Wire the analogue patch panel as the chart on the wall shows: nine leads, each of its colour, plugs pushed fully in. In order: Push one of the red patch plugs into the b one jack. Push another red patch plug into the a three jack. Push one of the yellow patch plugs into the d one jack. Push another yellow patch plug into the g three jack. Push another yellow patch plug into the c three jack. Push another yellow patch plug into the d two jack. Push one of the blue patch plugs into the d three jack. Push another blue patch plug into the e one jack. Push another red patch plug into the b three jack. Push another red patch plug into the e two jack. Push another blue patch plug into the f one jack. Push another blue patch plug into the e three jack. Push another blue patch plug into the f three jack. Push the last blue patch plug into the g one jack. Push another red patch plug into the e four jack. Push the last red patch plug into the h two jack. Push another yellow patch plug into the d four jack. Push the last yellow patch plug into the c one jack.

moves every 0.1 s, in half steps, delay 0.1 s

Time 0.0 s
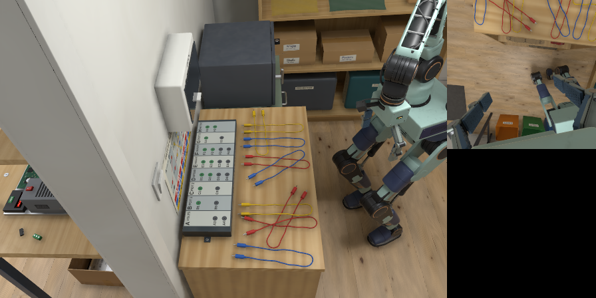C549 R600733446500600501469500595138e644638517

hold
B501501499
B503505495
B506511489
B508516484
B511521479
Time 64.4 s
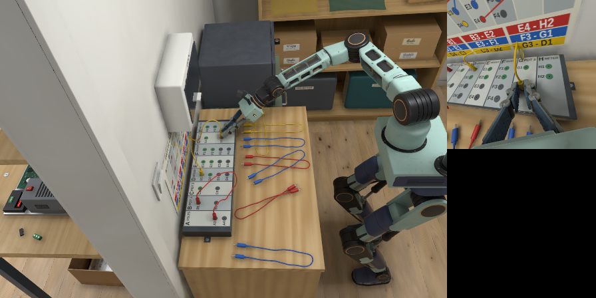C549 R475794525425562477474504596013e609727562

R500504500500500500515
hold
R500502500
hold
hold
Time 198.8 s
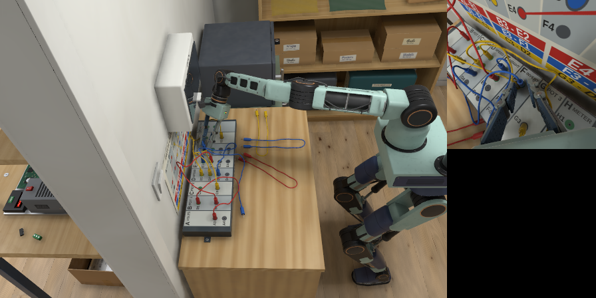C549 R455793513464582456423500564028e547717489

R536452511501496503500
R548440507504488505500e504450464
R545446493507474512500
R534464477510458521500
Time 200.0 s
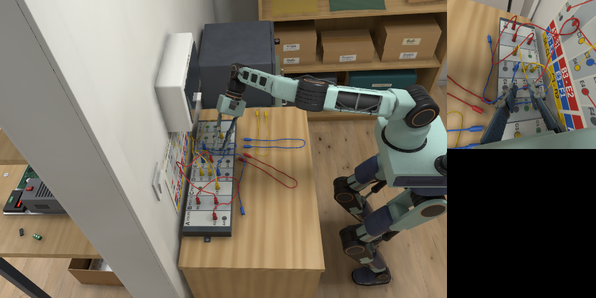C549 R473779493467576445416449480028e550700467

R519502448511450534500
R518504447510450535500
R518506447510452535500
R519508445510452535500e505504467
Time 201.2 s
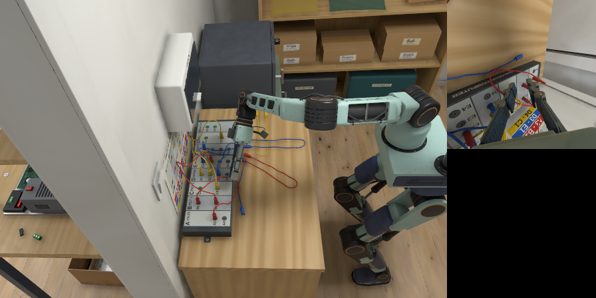C549 R485786458474566429538440430028e554702447

R515518455506458542500e505516474
R517518456508456543500
R516520458508456543500
R514522461507458545500
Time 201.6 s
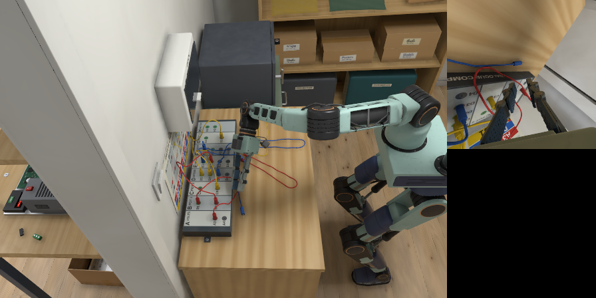C549 R488790448477562425575462446028e555705442

R512522467505460544500
R510522473506464542500
R507522478505468539500
R505520484503472533500e497532493
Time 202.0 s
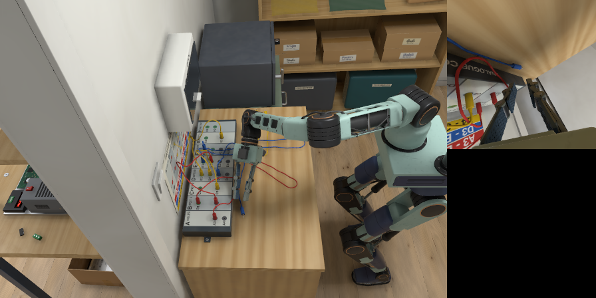C549 R490794443478559422593487464028e555710439

R503524492501478524500
R499528497500488514500
R500524500501496506500
R500514500
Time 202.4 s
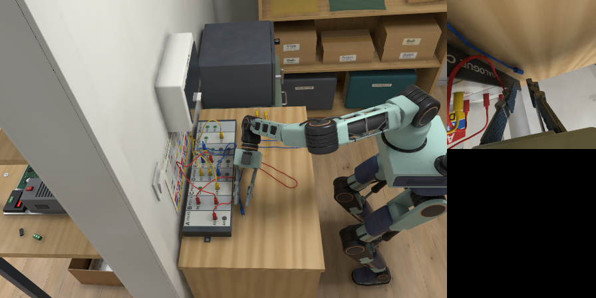C549 R490799442480558421597499475028e554716439

R500504500500500500500
hold
hold
R501514498
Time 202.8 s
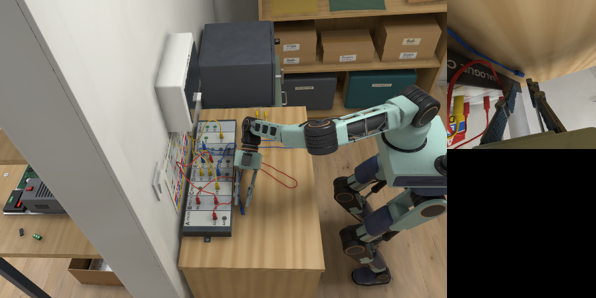C549 R490800442480558421597499475028e554716439

R499528497
R498530499502498501500
R499524502
R500514500500500500500
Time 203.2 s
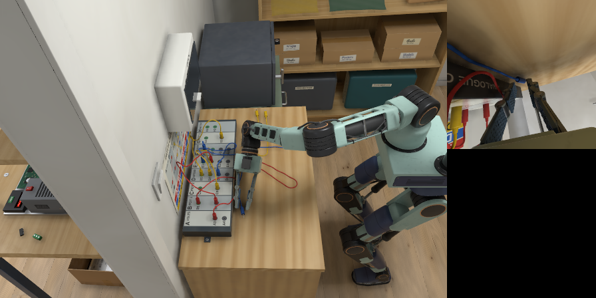C549 R490806442480558421597500476028e553720440

R500506500
R500502500
R500502500500500500472
hold
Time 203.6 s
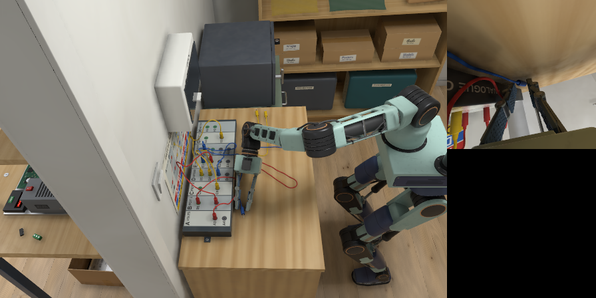C549 R490807442480558421597499476028e553721440

hold
hold
hold
hold
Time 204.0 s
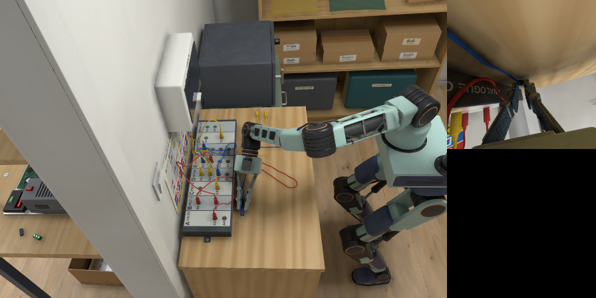C549 R490807442480558421597499476013e553721440

hold
hold
R502474501
R502450501501502498500
R505434503500514486500
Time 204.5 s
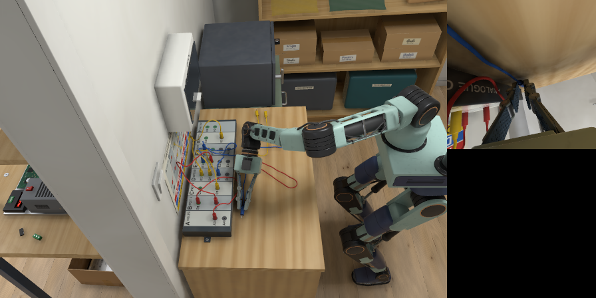C549 R490801442480558421597499475013e554717439

R506428506498526470500
R507422512498536463500e524432482
R506418516497540460500e529430481
R506416516496542459500e530430486
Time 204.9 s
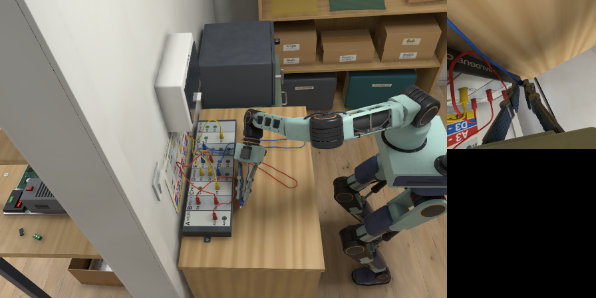C549 R492785445475562426584476452013e559702435

R505416518494544458500e533430490
R506418520494546458500e533434493
R503422521495546461500e532442495
R502424523494546462500e534444496
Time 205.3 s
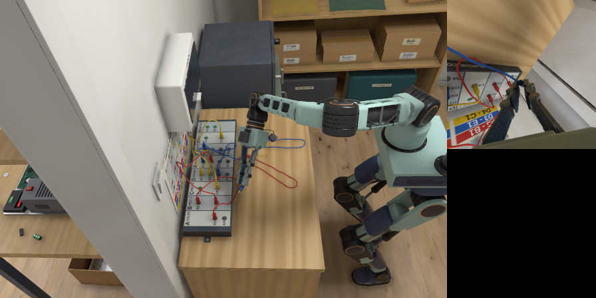C549 R493769448471567431556454431013e566687433

R502426523492548464500e534448499
R501428524491550463500e533454497
R501430524490550465500e533460497
R499436523490548467500e530466498
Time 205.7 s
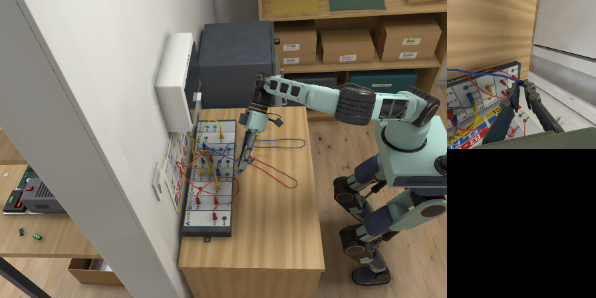C549 R493753454466571439514439422013e574677433

R498440525490550467500e527470499
R495446526489552469500e523474498
R495452526488552471500e519480496
R492456526487554472500e517486497
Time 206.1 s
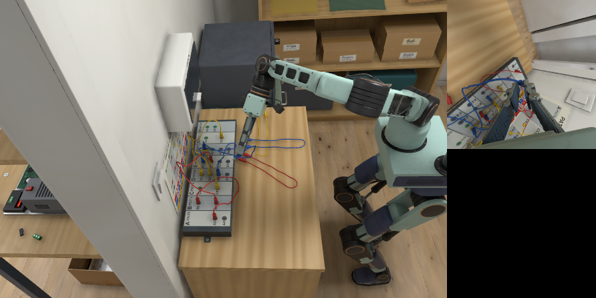C549 R493740459461575447470435430013e579671432

R492460526487554472500e514490497
R491466525486552474500e509494497
R491472525485554476500e507496497
R490480527485556476500e503500495
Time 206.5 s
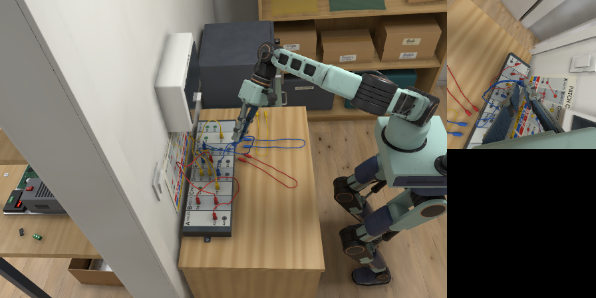C549 R491731465456579457431439461013e581670431

R489484528484556477500e501504496
R487492527484554480500e499506494
R485496526483556482500e495510492
R485502526483556482500
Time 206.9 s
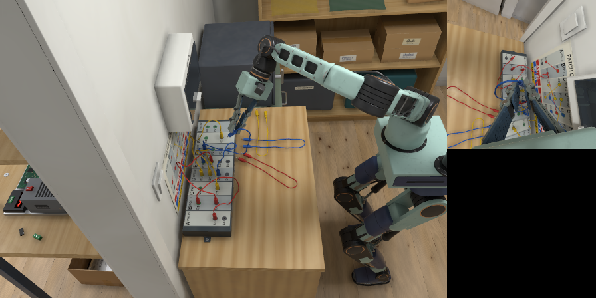C549 R489729471453581465415448496013e581671430

R482508527482556484500
R481514528481556485500
R482520527482558488500
R481526526482558488500e487526487
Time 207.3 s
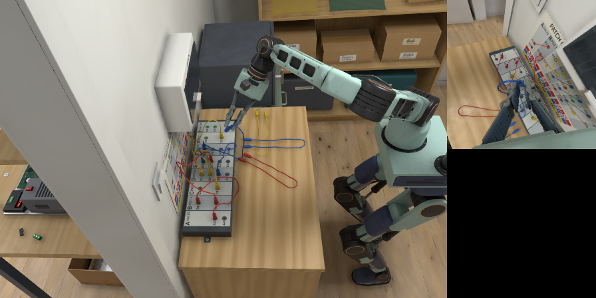C549 R485732477449582475418462544013e579674429

R481530526480558490500e484530487
R478538526479558491500e483530489
R478540526478558493500e484530492
R478544526480558494500
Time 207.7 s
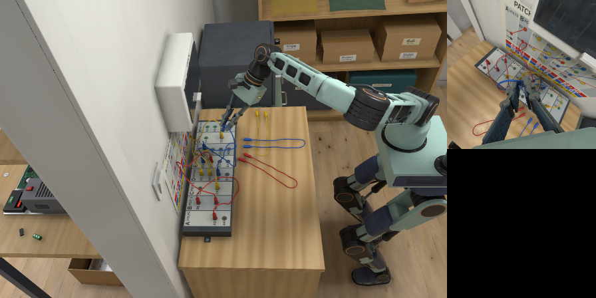C549 R480739483446583485444477580013e575680427

R477548524479556496500
R479552522478558497500
R479554522479558499500e484538487
R481554518479554499500e484540487
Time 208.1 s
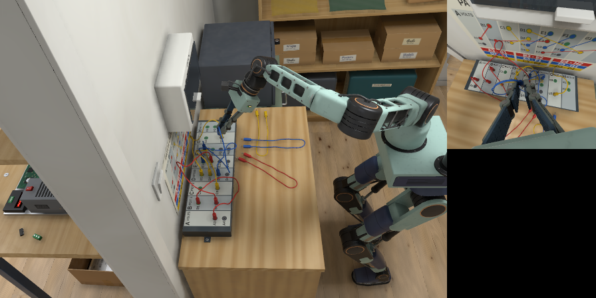C549 R475750488444583496482493598013e572687425

R480552516480552501500
R484548513482546502500
R486544510486536503500
R491544506492520502500
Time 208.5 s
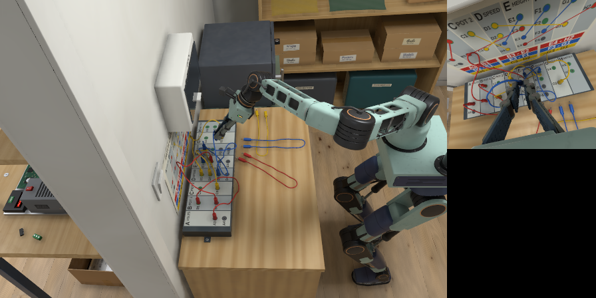C549 R472760491443582503513506599013e570694423

R493542503496508502500e491524499
R498526503e494518498
R499508502
hold
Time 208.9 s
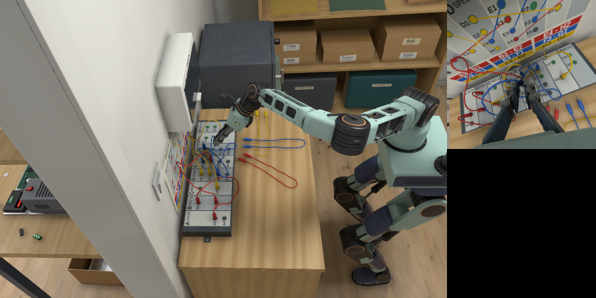C549 R471767492442582504519508598013e568697423

hold
hold
R501502498
R502510497
R504526498
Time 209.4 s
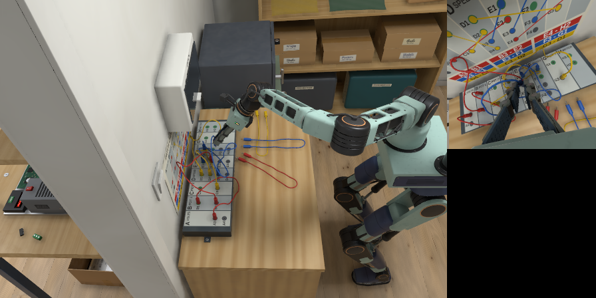C549 R471768491442582504519508598013e568698423

R503542499
R500554500
R500558500e489534498
R500560500e489536498
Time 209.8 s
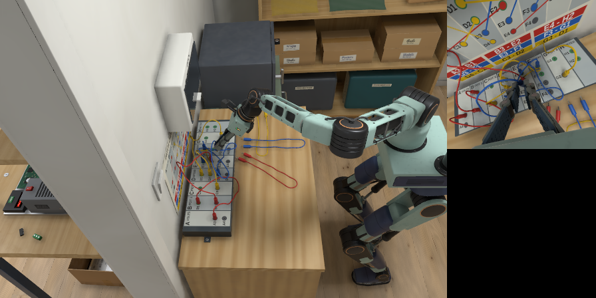C549 R471778491442582504519508598013e567703422

R501556498e492530497
R500540500e494522498
R503522499e494516501
R504508501e501502498
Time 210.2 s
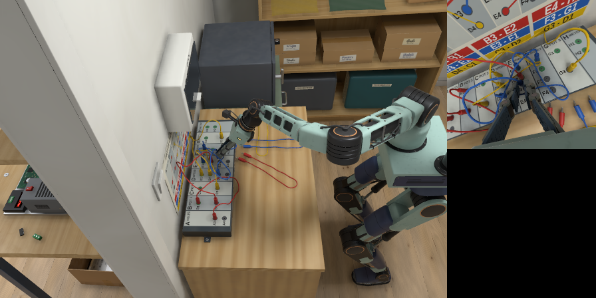C549 R471787491442582504519508598013e565708422

R506502499e501500498
hold
hold
hold
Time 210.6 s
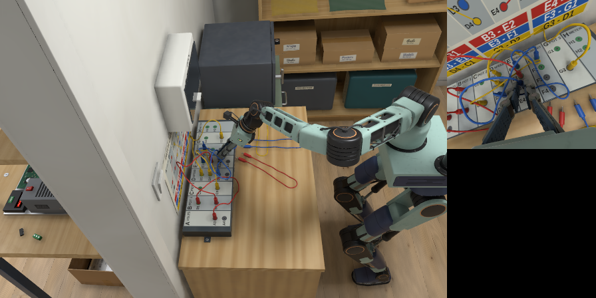C549 R472788491442582504519508598013e566708422

R500506500496506499500
R502512501493510500500
R502514501
R503516499498502499500
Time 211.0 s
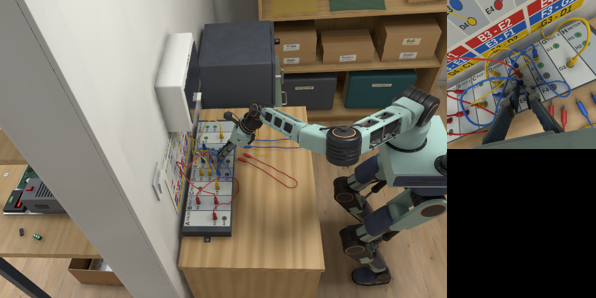C549 R472789491442582504523512597013e565708422

R503520499
R503528499
R503528499
R504532498
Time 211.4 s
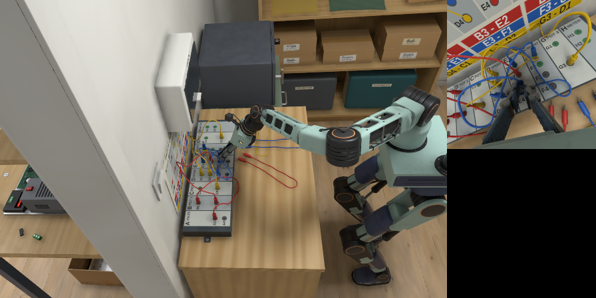C549 R472791492441581505524512596013e565709422

hold
hold
R501522496e496512502
R499514497
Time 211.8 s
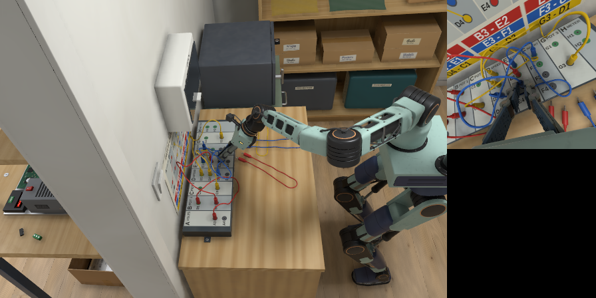C549 R472791492441580505524512596013e565709422

R499512497
R499512497
hold
hold
R501512498504494498500
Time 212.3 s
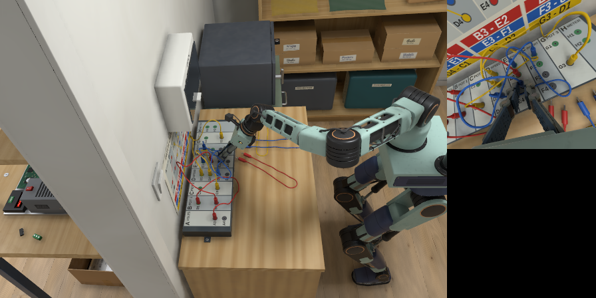C549 R472791492442581505523511597013e565709422

R500514500508490498500
R502522501507492497500
R502528501
R504528501
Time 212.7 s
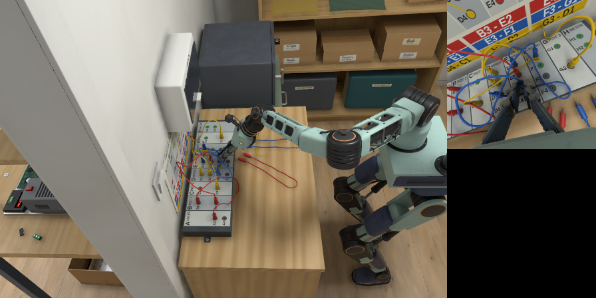C549 R472792492441580505519508598013e565711422

hold
R507520500500500493500
hold
R509520501
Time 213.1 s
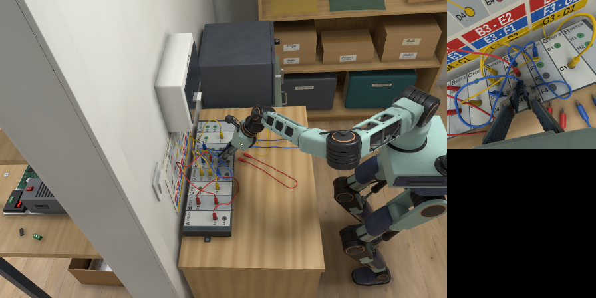C549 R472792491441581505519507598013e565711421

hold
hold
R506518502
R503510502499500494500
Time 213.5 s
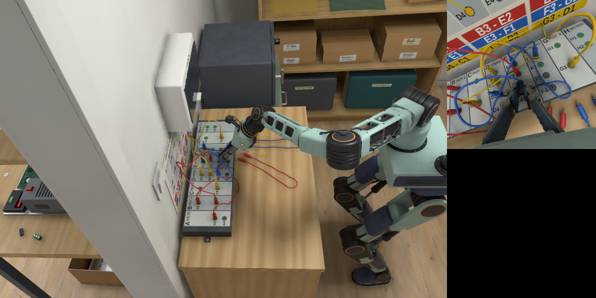C549 R472792491441581505519507598013e565711421

R502502501
Re500502500
R502500501501500498500
hold
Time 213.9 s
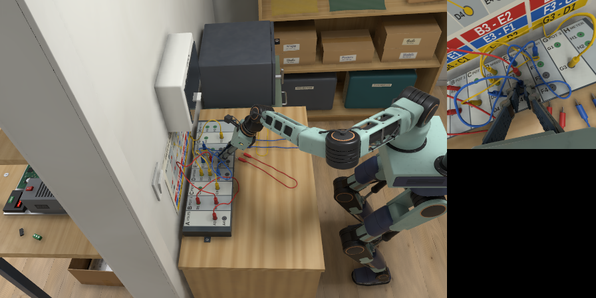C549 R472792491442581505519507598013e565711422

hold
R502502501500500500515
hold
hold
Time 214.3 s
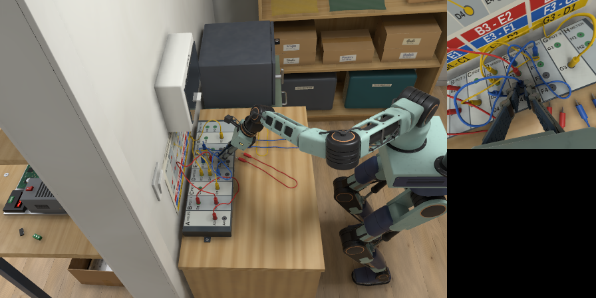C549 R473793492442581505519507598026e565711421

hold
hold
hold
R503486499
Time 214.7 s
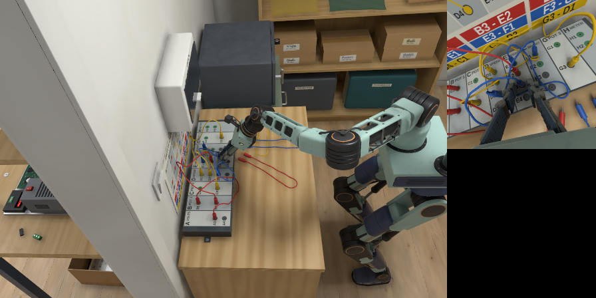C549 R473793492442582505519507598028e565711422

R513464499
R524442499503496499500e517468489
R532430502507490500500e523466484
R531442508516478501500
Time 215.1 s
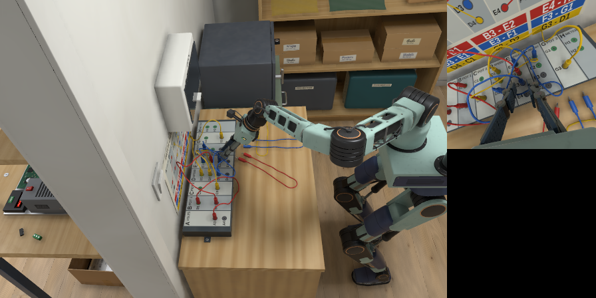C549 R477782492442581505515504599028e569704419

R526468512527464503500
R519494515536454504500e504524486
R517506518540452505500e499542487
R516512520539452502500e497542491
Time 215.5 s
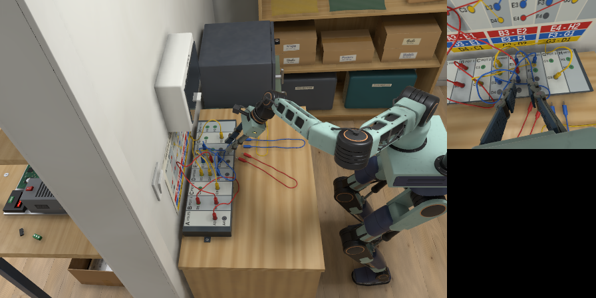C549 R482778495438578507481477595028e570707416

R516514520539452502500e494546494
R516514520541452503500e495554492
R516514520540454505500e495554497
R517514521541454503500e496556499
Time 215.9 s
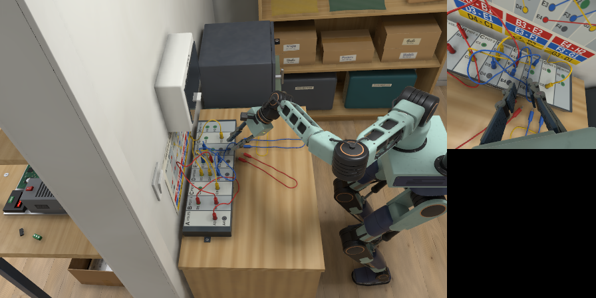C549 R486781499435575507454453576028e569718415

R517514521541454503500e495566497
R516514520543454504500
R516514520543456504500
R517516521544458502500
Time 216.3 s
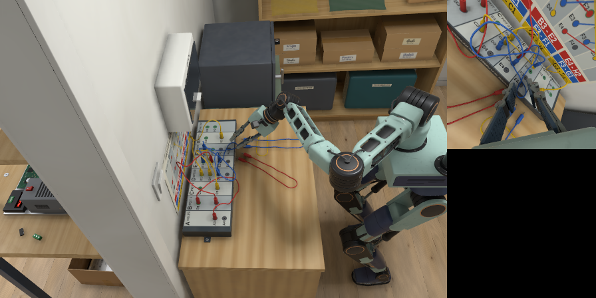C549 R489784503431572508435434538028e569732415

R517514521544456502500e502572508
R517514521544456502500
R516514520544458502500e501542510
R517512518546458503500e497506505
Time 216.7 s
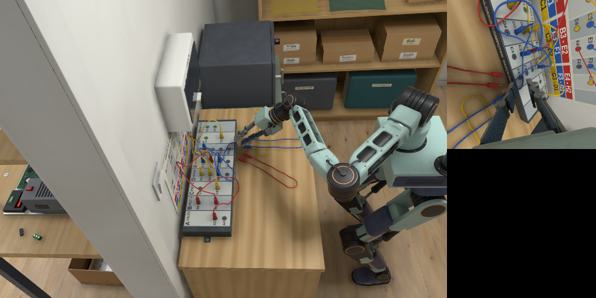C549 R493787508427568508432428487028e569745417

R517514518547458502500e495502508
R516514520547460502500e493498507
R514514519547460502500e493506510
R515512517547460502500e493502507
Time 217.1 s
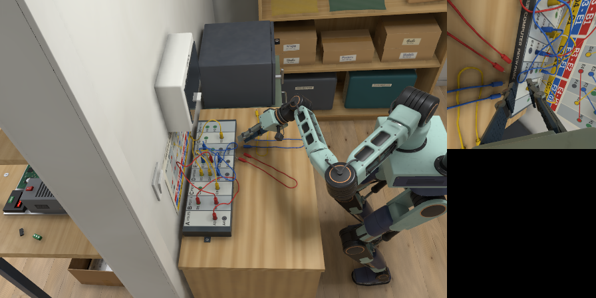C549 R497790512424564509444440443028e568745419

R515512517548462500500e493502510
R513510516549462501500e496506507
R512512515549462501500e493504510
R513514513547464502500e492498509
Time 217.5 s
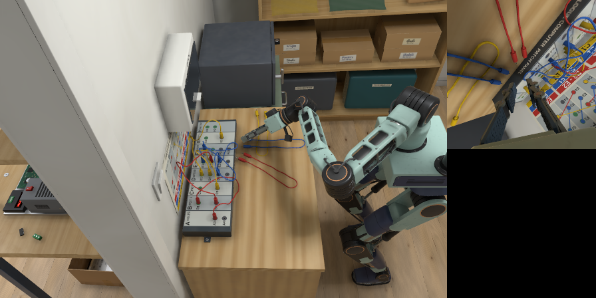C549 R499792515421561509462463415028e566746421

R510514511547466502500e494496506
R507514507542470501500e497502505
R504516505536474500500e499512504
R502520504527482499500e498502503
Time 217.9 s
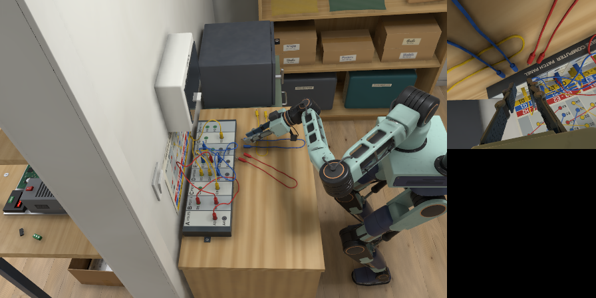C549 R501796517419557510485495401028e566747422

R502528501514490500500e496496502
R500524500506496502500
hold
hold
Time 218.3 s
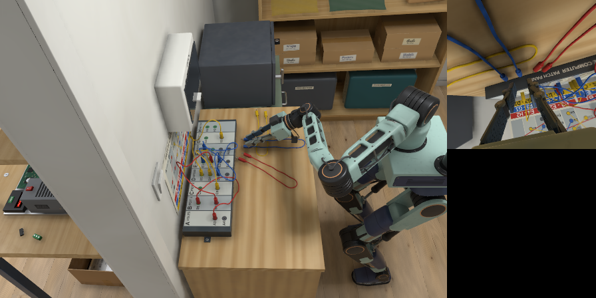C549 R501799517418556510488499401028e565748423

hold
R501514498
R501528498499502497500
R501530498e502502497
